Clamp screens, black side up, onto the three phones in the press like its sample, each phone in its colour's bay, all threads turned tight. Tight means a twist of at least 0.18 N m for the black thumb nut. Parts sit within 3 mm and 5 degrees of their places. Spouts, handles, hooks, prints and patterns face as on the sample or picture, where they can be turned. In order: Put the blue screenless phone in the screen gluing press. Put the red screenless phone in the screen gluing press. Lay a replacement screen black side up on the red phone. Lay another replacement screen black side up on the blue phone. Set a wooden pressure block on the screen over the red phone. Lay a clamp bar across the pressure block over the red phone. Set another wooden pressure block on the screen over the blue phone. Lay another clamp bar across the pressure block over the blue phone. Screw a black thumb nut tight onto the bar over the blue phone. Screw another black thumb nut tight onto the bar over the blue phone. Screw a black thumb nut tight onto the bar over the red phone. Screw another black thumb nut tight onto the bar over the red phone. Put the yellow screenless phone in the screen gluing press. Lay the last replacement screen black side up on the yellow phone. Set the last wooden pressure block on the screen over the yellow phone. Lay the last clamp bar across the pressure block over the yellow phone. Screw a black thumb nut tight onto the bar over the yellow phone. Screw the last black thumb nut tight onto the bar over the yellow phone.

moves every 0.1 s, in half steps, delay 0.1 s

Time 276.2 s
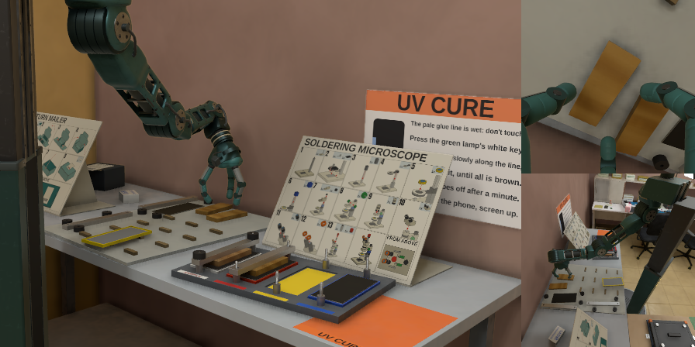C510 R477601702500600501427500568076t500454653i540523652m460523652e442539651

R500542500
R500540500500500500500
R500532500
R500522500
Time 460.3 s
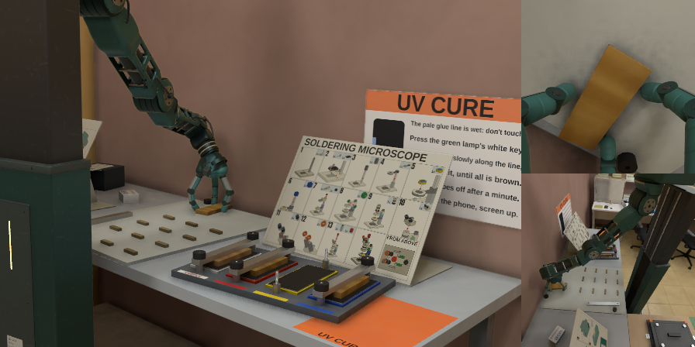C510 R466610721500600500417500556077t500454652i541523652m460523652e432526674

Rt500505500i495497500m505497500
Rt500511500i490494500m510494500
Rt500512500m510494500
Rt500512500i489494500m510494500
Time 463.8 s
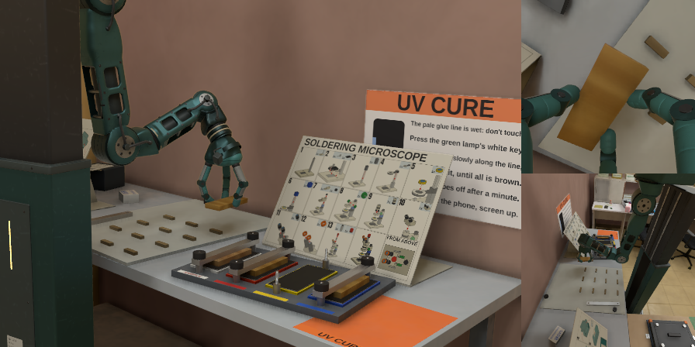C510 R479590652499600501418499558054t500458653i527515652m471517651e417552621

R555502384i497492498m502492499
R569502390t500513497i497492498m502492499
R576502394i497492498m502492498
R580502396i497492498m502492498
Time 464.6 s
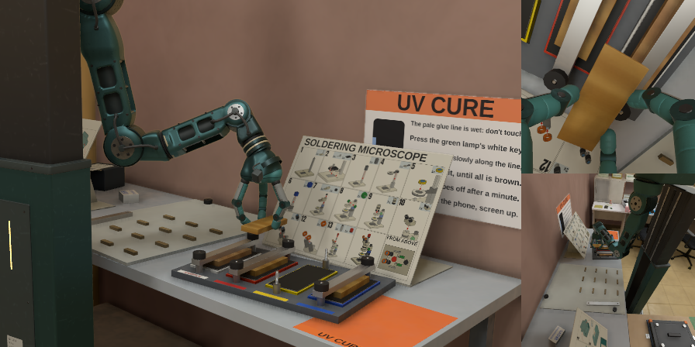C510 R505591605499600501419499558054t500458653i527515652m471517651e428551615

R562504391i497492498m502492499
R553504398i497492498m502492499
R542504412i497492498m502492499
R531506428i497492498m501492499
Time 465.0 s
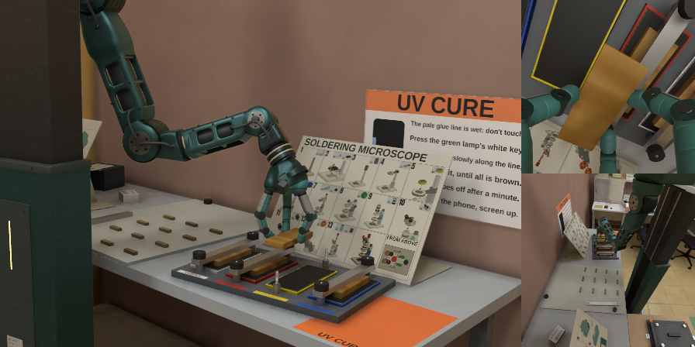C510 R518592583500600501419499558054t500458653i527515652m471517651e441547608

R522506447i497492498m501492499
R515504462i497492498m501492499
R508502477i497492498m501492499
Ri497492498m501492499
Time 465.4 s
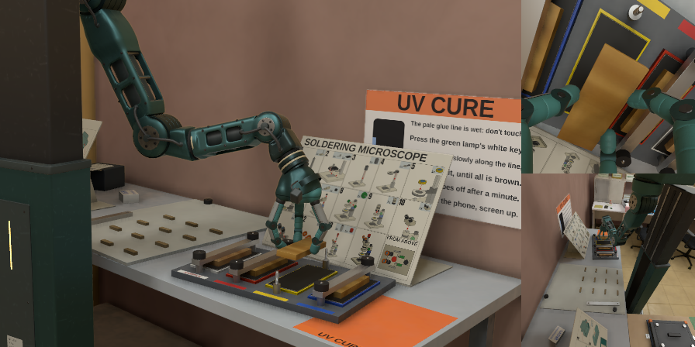C510 R523594570500600500419500558054t500458653i527515652m471517652e447543602

Ri497492498m501492499
Ri497492498m501492499
Ri497492498m501492499
R500504500i497492498m501492499
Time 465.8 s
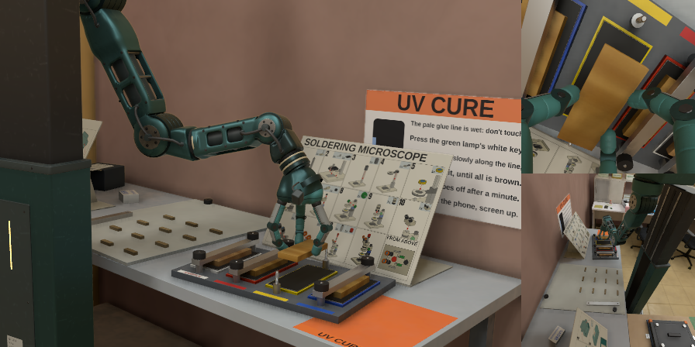C510 R523594569500600500419500558054t500458653i527515652m471517652e447543602

R500510500i497492498m501492499
R500522500i497492498m501492499
R500534500i497492498m501492499
R500542500i497492498m501492499
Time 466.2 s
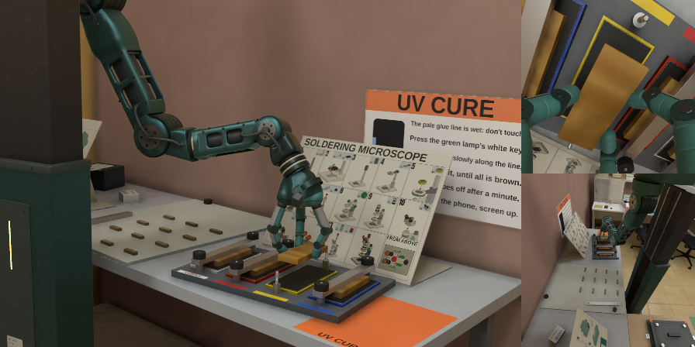C510 R524597569500600500419500558054t500458653i527515652m471517652e447543602

R500542500i497492498m501492499
R500538500i497492498m501492498
R500528500i497492498m501492498
R500516500t500506499i499496500m501496500
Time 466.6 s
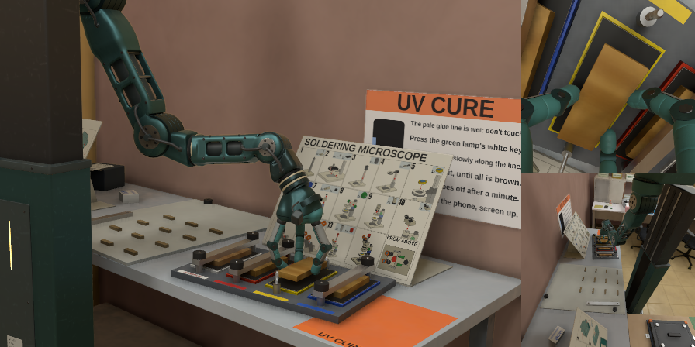C510 R524605569500600500419500558054t500458653i527515652m471517652e447543602

Rt500501500i499500500m500500501
Rt500499500i501500500m499501500
Rt500499500i501501500m498501500
Rt500498500i502501500m498501500
Rt500498500i503502500m497502500
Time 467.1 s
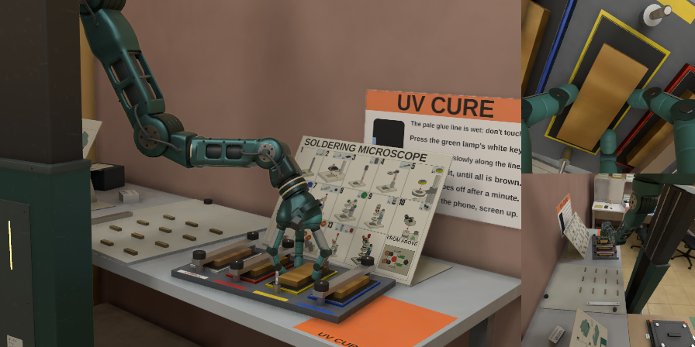C510 R524607569500600500419500558057t500456653i527516652m470517652e447543602

Rt500495500i511506500m492505500
Ri513508500
Rt500499500i513508500
Rt500502500i510506500m498501501
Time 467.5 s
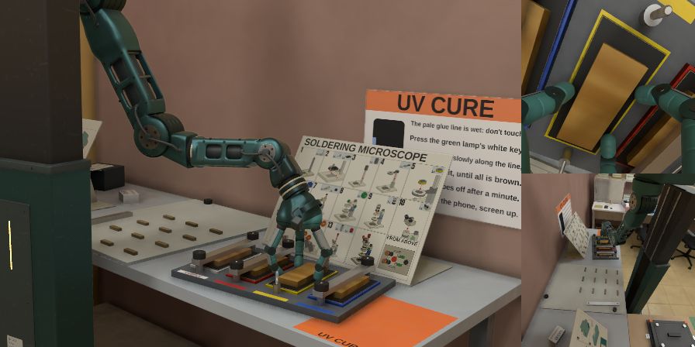C510 R524607569500600500419500558073t500451653i537521652m463521652e447543602

Rt500504500
R505500497500498500500i502501501
R507500495500496500500i496498500m499500500
R505502497
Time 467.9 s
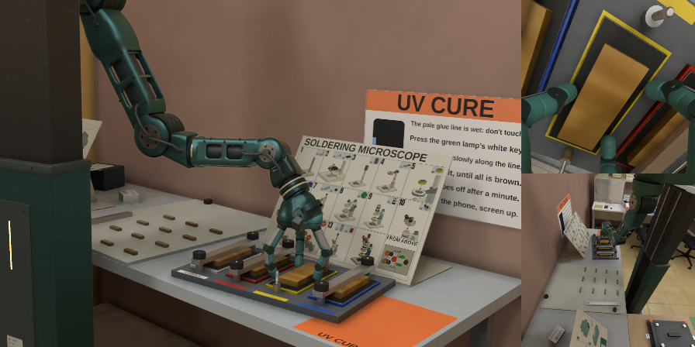C510 R524606569500600500418500557077t500455653i544525652m462522653e448543601

R500500500i495497500
R498498502i496498500
R498498502
R498498502
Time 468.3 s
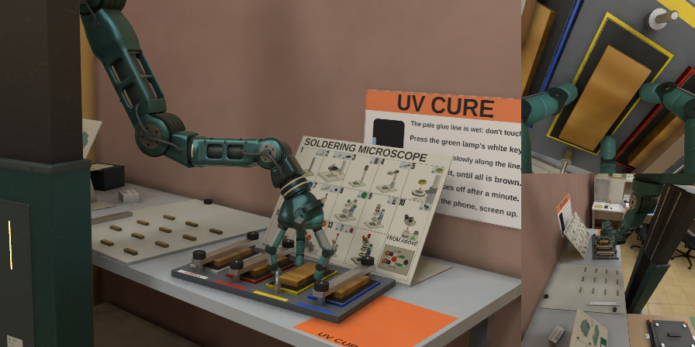C510 R524606569500600500418500557074t500455653i539523652m461522652e448543601

hold
hold
Ri501500500
R500494500
R500482500
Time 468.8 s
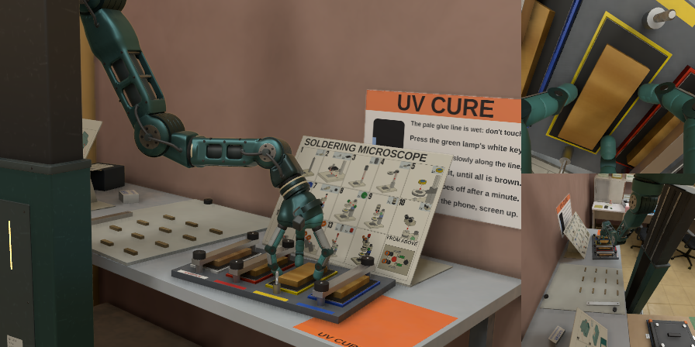C510 R524606569500600500418500557073t500455653i539522652m461522652e448543602

R501468508500496500500
R499454518500490500500
R496450544500484502500t500506500i495497500m505497500
R491454572500480502500t500512500i491495500m510494500
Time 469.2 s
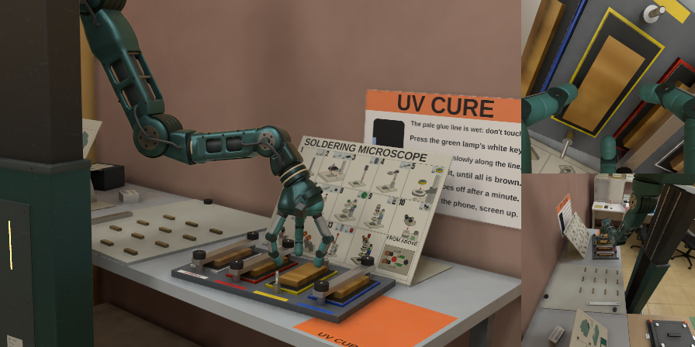C510 R524599571500600500415500553073t500455653i539522652m461522652e447543602

R484464603500476500500t500513500i490494500m510494500
R476472622502472500500t500506500i491495500m509495500
R466480630502470500500t500505500i496498500m504498500
R458486631500468500500t500501500i499500500m501500500
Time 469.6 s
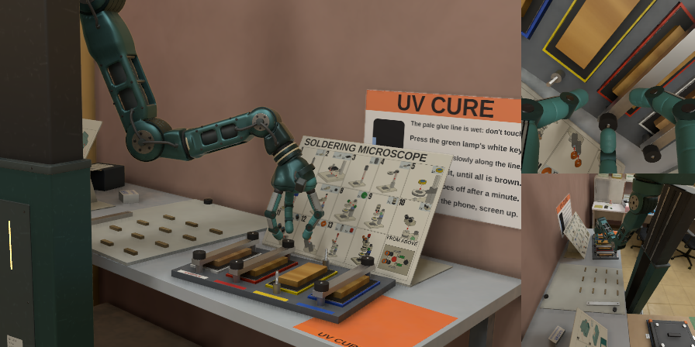C510 R520592593500600500407500537049t500467653i529516652m472516652e441547609

R451492627500466500500t500506499i496498499m504498499
R443496624502466502500t500501500i499499500m501499500
R434498620502466502500t500503499i497498499m503498499
R426500617502464500500t500499500i500500501m500500501
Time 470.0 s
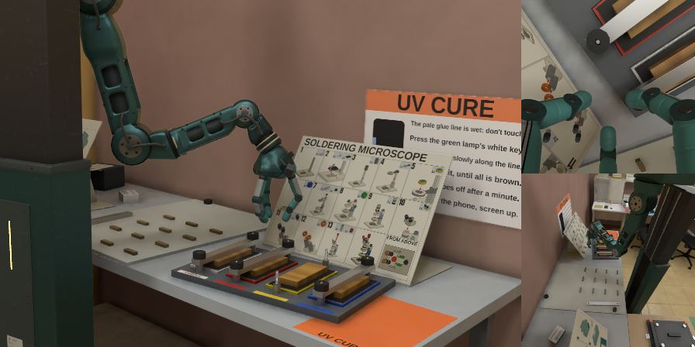C510 R509590619500600499401500514043t500471652i526515652m474515652e430550616

R419502611502462500500t500499500
R414502606502460500500
R409502597502460502500
R407502589502460502500
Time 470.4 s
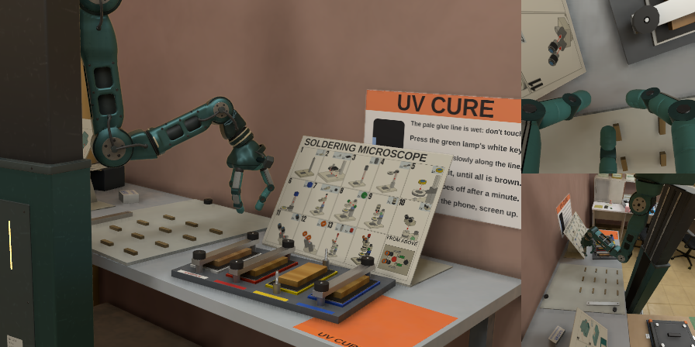C510 R492590642501600499401500486044t500470652i526515653m474515653e417552617

R404502582502460500500
R403502574502460500500
R405502564502460502500
R406504558502460502500
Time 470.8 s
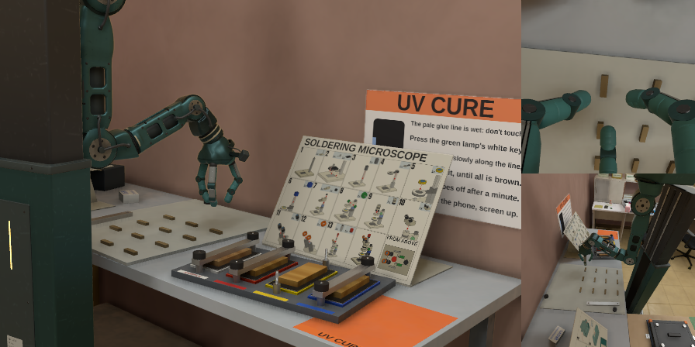C510 R472590658501600499409500459044t500470652i526515653m474515653e408552613

R407504552502460502500
R408504548502458502500
R407504544502458500500
R403504541502460500500
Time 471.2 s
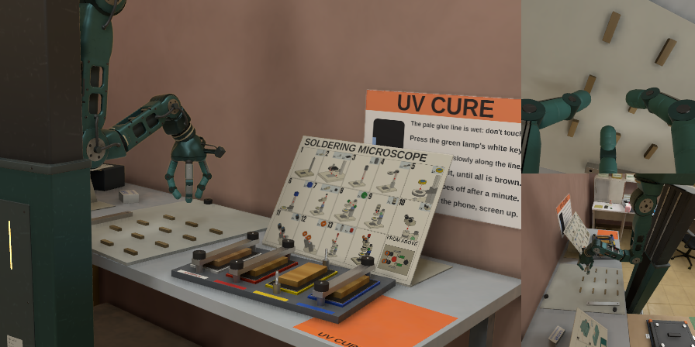C510 R450591670501600499428500431044t500470652i526515653m474515653e404551604

R393506540502460502500
R379508539502460502500
R370510535500460502500
R365512528500460502500
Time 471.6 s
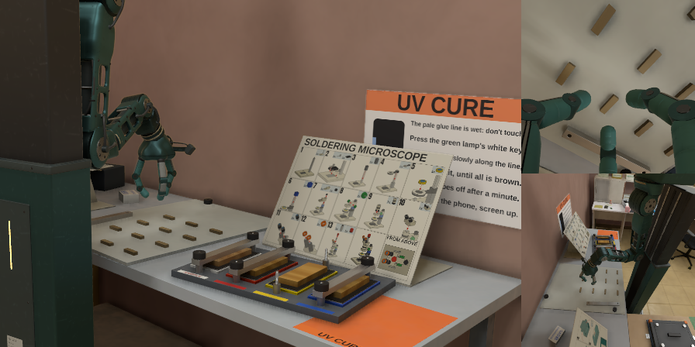C510 R430592677501600500447500415044t500470652i526515653m474515653e407551600

R370514521500462502500
R380516511502464502500
R398518504502470502500
R417520499500476502500
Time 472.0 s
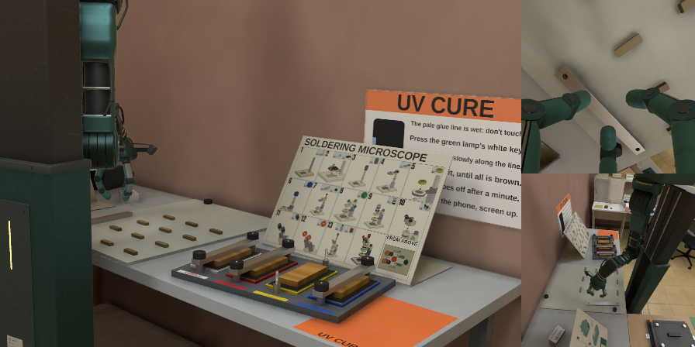C510 R404594680501600500471500404044t500470652i526515653m474515653e414551600

R438518497500480502500
R458514496500486502500
R476510498500492502500
hold
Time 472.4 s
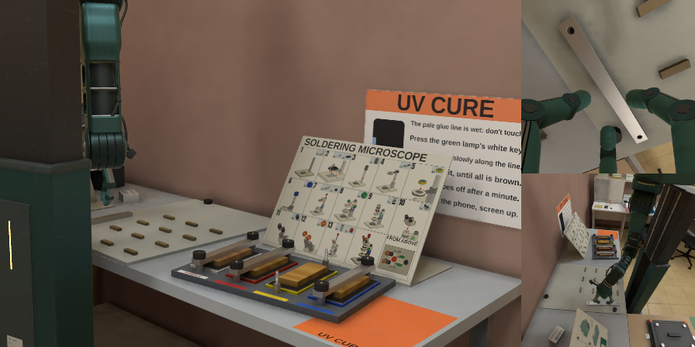C510 R393598679501600500484500401044t500470652i526515653m474515653e416551603

R498502500
hold
hold
R500506500
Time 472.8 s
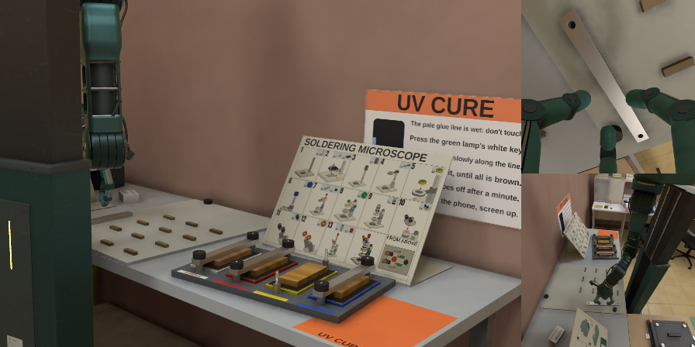C510 R392598679500600500484500401044t500470652i526515653m474515653e417551603

R500514498
R500526498
R500536498
R500540500
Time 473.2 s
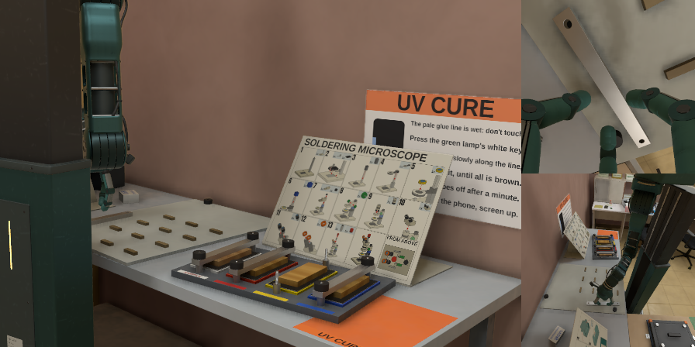C510 R392602679500600500484500401044t500470652i526515653m474515653e417551602

R500540500
R500532500
R500520500
R500510500
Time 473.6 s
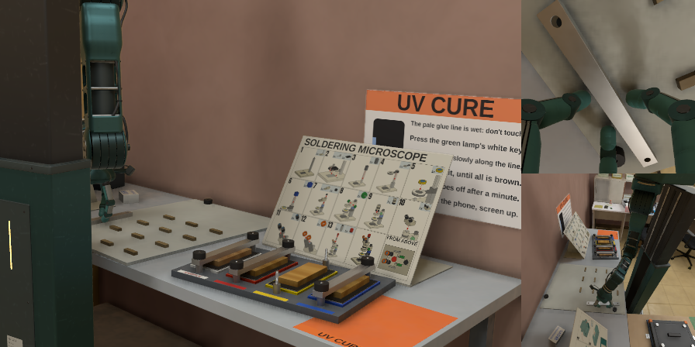C510 R392609679500600499484500401044t500470652i526515653m474515653e417551602

hold
hold
R500502500500502500500t500503500i497498500m503498500
Rt500508500i492495500m508495500
R500502500500500500500t500512500i489494500m511494500
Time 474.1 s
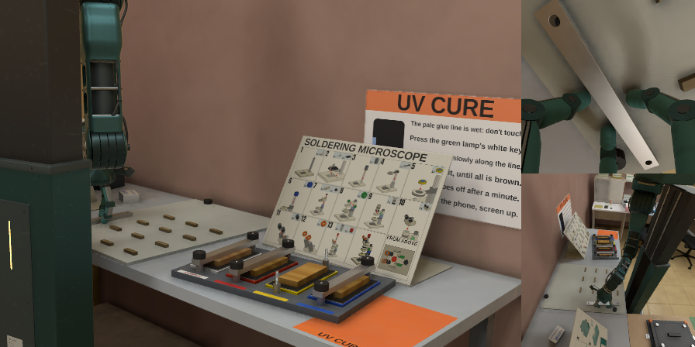C510 R392610679500600500484500401043t500471652i526515653m474515653e417551602

Rt500512500i489493499m512493499
Rt500512500i500500499m513493499
Rt500503498i493496497m503498498
Rt500505495i486492493m507496494
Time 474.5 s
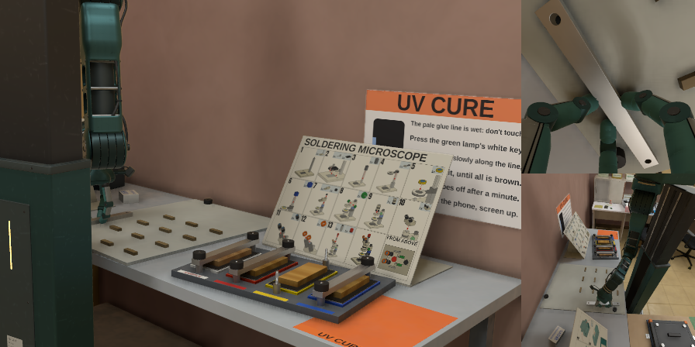C510 R392610679500600500484500401026t500481654i521512654m483510654e417551602

Rt500506494i479487489m510495492
Ri483489492m509496494
Rm508497496
Ri483489493m508497497
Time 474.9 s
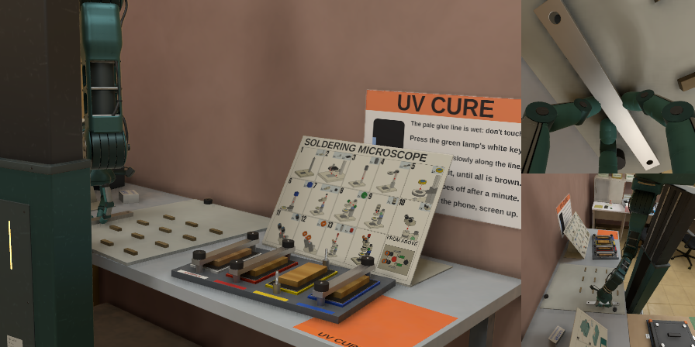C510 R392610678500600500484500401023t500483650i522512653m485509651e417551602

Ri483489492m508498497
Ri483489492m508498497
R500500500t501505498i483489492m508499497
R500490500t501505498i483489492m508499497
R502478500t501505498i483488492m508499497
R504460503500508500500t501505498i483488492m508500497
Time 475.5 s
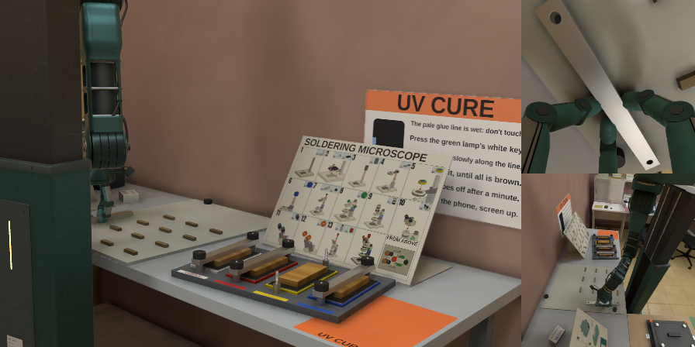C510 R392609678500600500484500401023t500483651i522513653m485509651e417551602

R510448502500518500500t501505497i483488491m508500497
R528438505500528500500t501505497i483488491m508500497
R551438509500534500500t501505498i483488492m508501498
R577448510500540500500t500506498i483490492m510495495
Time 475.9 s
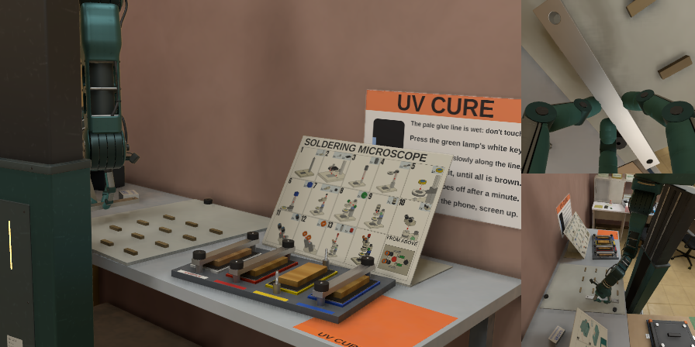C510 R398596680500600500467500406023t500483650i522513653m485509651e416551603

R597460505500546500500
R608474499500548500500
R611482492500548498500
R610492485498548498500
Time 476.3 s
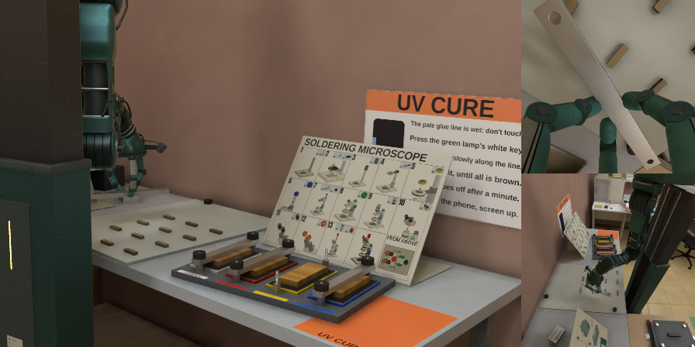C510 R416591680499600500441499419022t500484651i522513653m486508651e412551603

R611496481498548498500
R610500475500548498500
R609500471500548498500
R608502465498548498500
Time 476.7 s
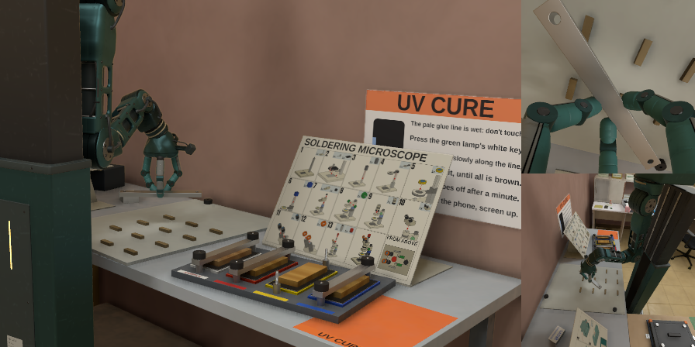C510 R441590675499600500415499448022t500484651i522513653m486508650e408552605

R607500460498548498500
R605500456498548498500
R602500453498548498500
R601502449498548498500
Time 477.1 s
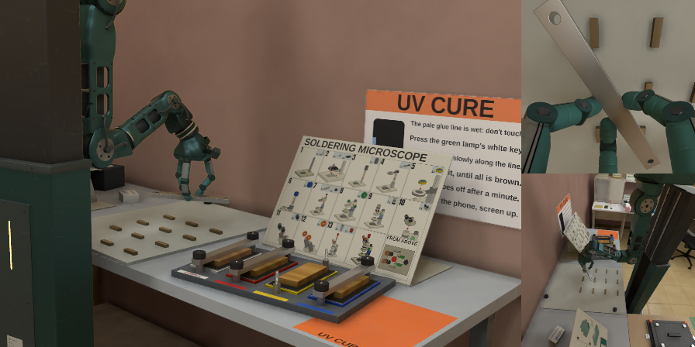C510 R460590667499600500403499475022t500484651i522513653m486508650e408552610

R599502445500548498500
R596502440500548498500
R593500435498548498500
R590500431498548498500
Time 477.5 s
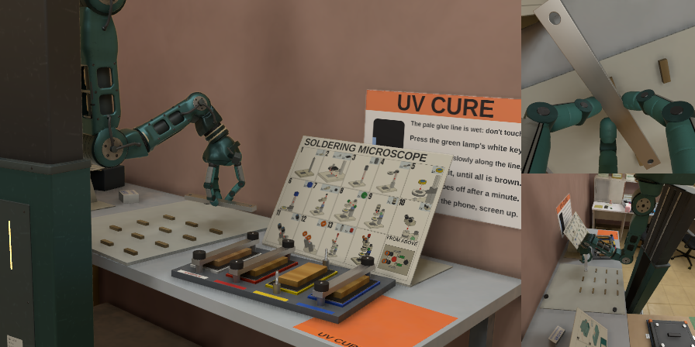C510 R480590655499600501400499510022t500484651i522513653m486508650e413552617

R586502426498548500500
R581502423498548500500
R578502418498548500500
R574500416498548498500
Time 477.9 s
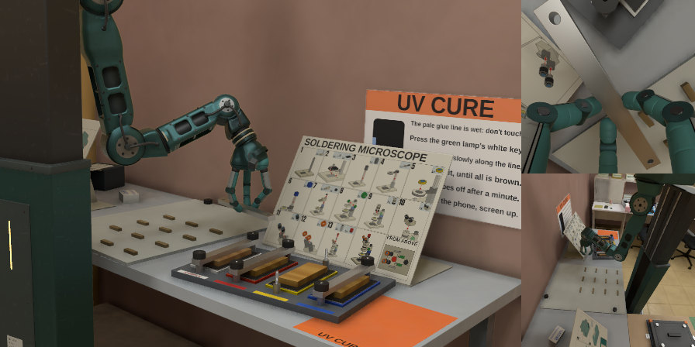C510 R497590640499600501410499543022t500484651i522513653m486508650e423551621

R571500411498548498500
R565502408498548500500
R558502405498548500500
R552502402498548500500
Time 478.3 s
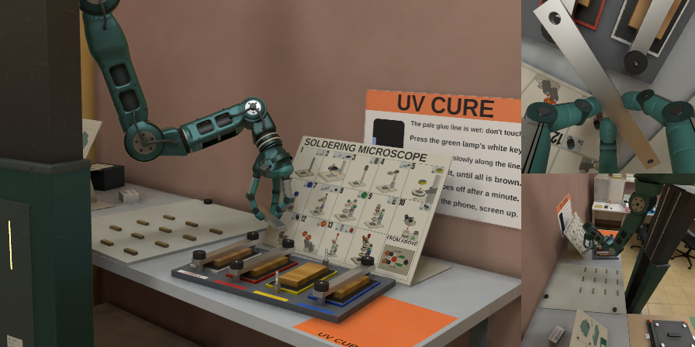C510 R512591621499600501430499571022t500484651i522513653m486508650e435549621

R548500401498546500500
R543500398498548500500
R539502397498548498500
R534504392498548498500
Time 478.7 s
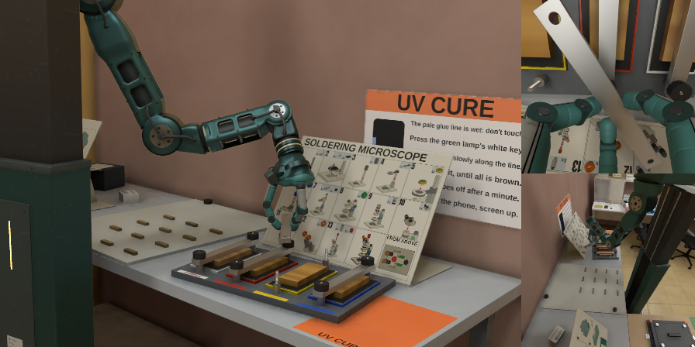C510 R521592600499600501458499591022t500484651i522513653m486508650e447544616

R527502393500546500500
R520502400500542500500
R514502411498538500500
R509504426498532500500
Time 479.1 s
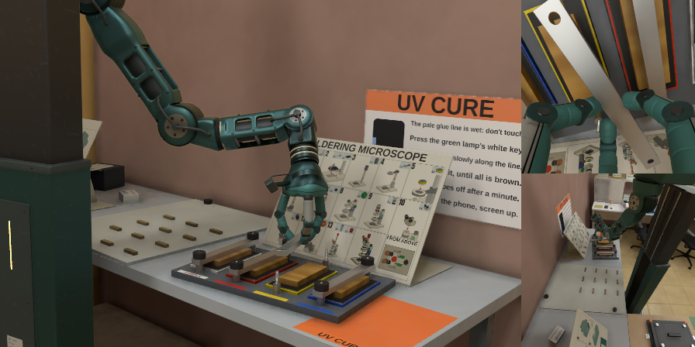C510 R527593577500600501492499600022t500484651i522513653m486508650e461536606

R505502440498526500500
R502502458498518500500
R501502474500512500500
R500500488500506500500
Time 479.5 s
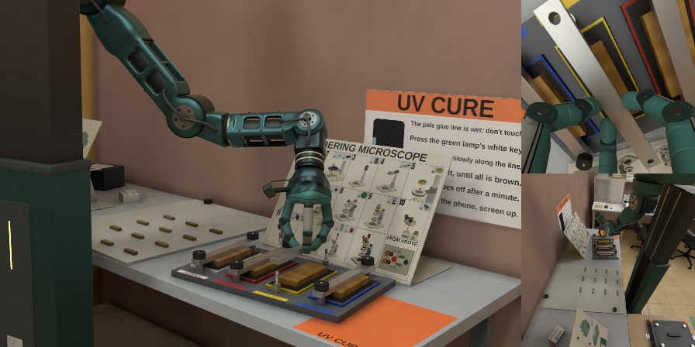C510 R528594567500600500506500600022t500484651i522513653m486508650e465532602

R501498496
hold
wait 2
R502500500504500503500
R504506499505502505500
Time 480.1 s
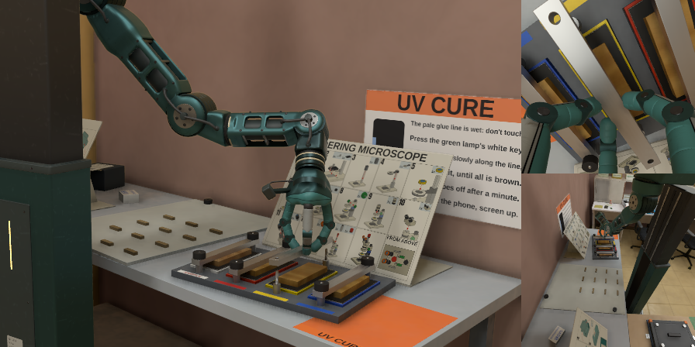C510 R528594566500600500507500600022t500484651i522513653m486508650e465531601

R505510497507502507500
R502518498505500507500
R500522498503500505500
R498520500
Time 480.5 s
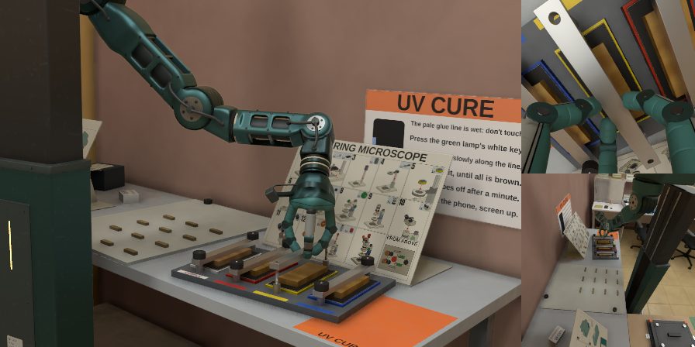C510 R529596566496600504508496600022t500484651i522513653m486508650e470527599

R500512500502500500500
R500506502
hold
hold
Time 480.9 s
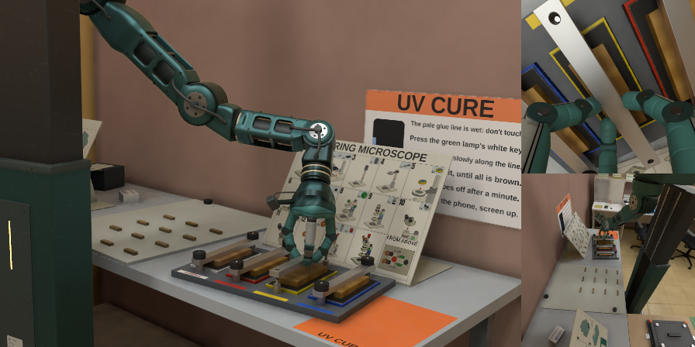C510 R528599566495600505508495600022t500484651i522513653m486508650e471525598

hold
R498500500498500498500
R498502500496500497500
R498508502495500495500
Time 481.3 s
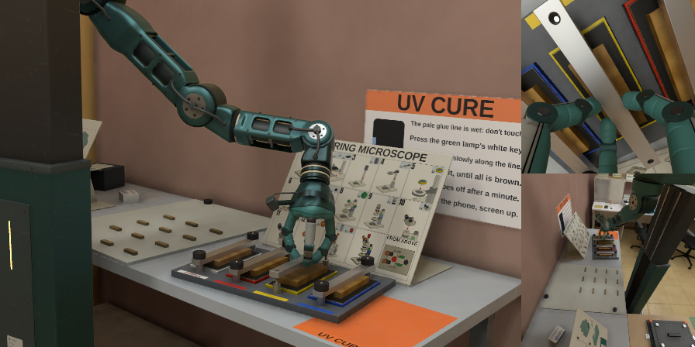C510 R528600566496600504508496600022t500484651i522513653m486508650e470526599

R500514502493500493500
R498518502493500493500
R500514500
R500508500t500501499i487493495m504498498
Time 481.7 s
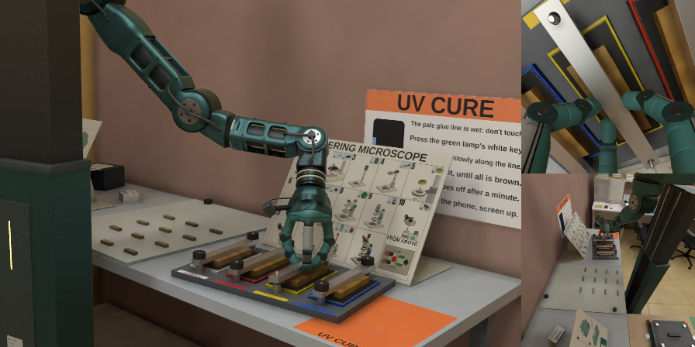C510 R528603566500600500508500600022t500484651i522513653m486508650e468529600

R500502500t500493501i496498498m495503501
Rt500488502i503501499m489506502
Rt500487502i503502499m488507502
Rt500490501i504502499m490506501
